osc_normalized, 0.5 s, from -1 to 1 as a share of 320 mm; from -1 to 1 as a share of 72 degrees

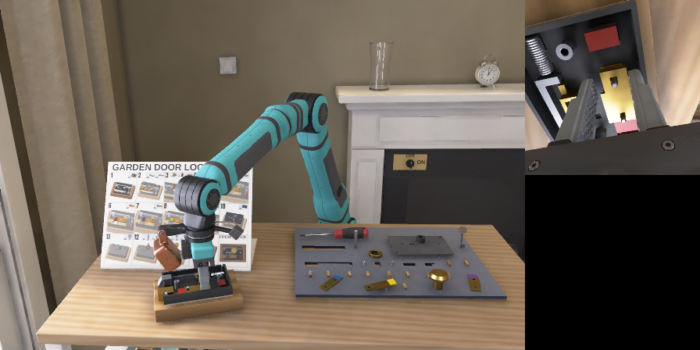R 797 -365 61, 0 0 -100, 95 30 0, 31. Camera 1789 -126 681, -94 -9 -33, -8 100 -3

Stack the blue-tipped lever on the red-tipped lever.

[-0.058, 0.213, 0.117, 0.000, 0.000, 0.097, 0.43]
